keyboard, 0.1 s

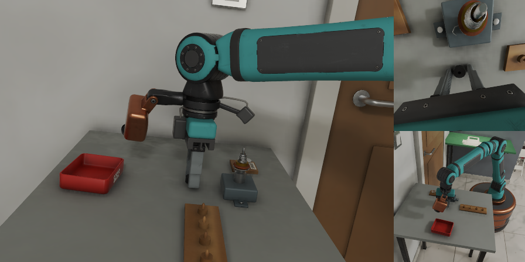R 23 277 656, 0 100 0, 13 0 -99, 36. Camera 293, 3 27 96, 99 -11 0

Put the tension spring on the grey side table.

> r7 e1 z3
